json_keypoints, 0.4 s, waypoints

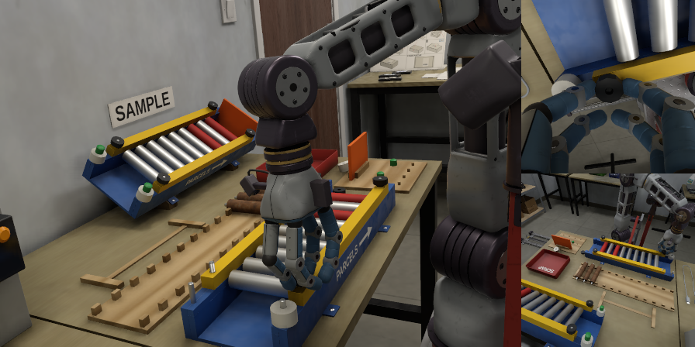R 471 329 91, -9 2 -100, -23 -97 0, 24, tips 18 -19 147, 18 21 147, -18 11 143, -18 -9 143. Camera 205 887 434, 48 -83 -30, -88 -47 -10
{"arm": {"points": [481.8, 325.8, 210.4, 475.6, 349.9, 91.0, 465.6, 307.4, 91.0], "thumb": [17.6, -18.6, 146.7], "index": [18.4, 21.0, 146.8], "middle": [-18.4, 10.6, 143.3], "ring": [-18.4, -9.4, 143.2]}}

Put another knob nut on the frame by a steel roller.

{"arm": {"points": [481.4, 321.9, 212.2, 468.6, 344.7, 92.8, 471.1, 298.5, 92.7], "thumb": [17.6, -19.7, 146.7], "index": [18.4, 22.0, 146.8], "middle": [-18.4, 13.2, 143.9], "ring": [-18.4, -12.0, 143.8]}}
